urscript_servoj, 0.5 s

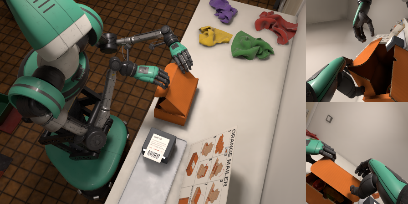R joints 43 -1 -57 124 -23 -98 48, 454 96 1005, 49 13 -86, 87 6 50, 38, tips 15 20 124, 21 74 125, 4 73 125, -12 75 122, -28 76 109. L joints 11 26 17 106 102 -65 -81, 528 241 939, 63 -50 -59, -17 65 -74, 52, tips 15 -13 124, 21 -80 125, 4 -80 126, -13 -81 122, -28 -83 109. Torso joints 215. Base. Camera 638 -665 2073, -15 51 -84, 96 28 0
servoj([0.7557, -0.0208, -0.9994, 2.1598, -0.3973, -1.7087, 0.8361]) # right
rq_move(153) # right
set_thumb([0.015, 0.020, 0.124]) # right
set_index([0.021, 0.074, 0.125]) # right
set_middle([0.004, 0.073, 0.125]) # right
set_ring([-0.012, 0.075, 0.122]) # right
set_little([-0.028, 0.076, 0.109]) # right
servoj([0.1991, 0.4535, 0.2996, 1.8489, 1.7846, -1.1259, -1.4163]) # left
rq_move(117) # left
set_thumb([0.015, -0.013, 0.124]) # left
set_index([0.021, -0.080, 0.125]) # left
set_middle([0.004, -0.080, 0.126]) # left
set_ring([-0.013, -0.081, 0.122]) # left
set_little([-0.028, -0.083, 0.109]) # left
set_torso([0.215])
set_base([0.000, 0.000, 0.0000])

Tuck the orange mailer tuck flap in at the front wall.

servoj([0.9365, -0.0269, -1.1018, 1.9328, -0.2802, -1.7358, 1.0996]) # right
rq_move(152) # right
set_little([-0.028, 0.077, 0.109]) # right
servoj([0.1994, 0.4520, 0.2985, 1.8471, 1.7847, -1.1262, -1.4196]) # left
rq_move(120) # left
set_thumb([0.016, -0.014, 0.124]) # left
set_index([0.021, -0.078, 0.125]) # left
set_middle([0.004, -0.081, 0.126]) # left
set_base([0.000, 0.000, 0.0001])
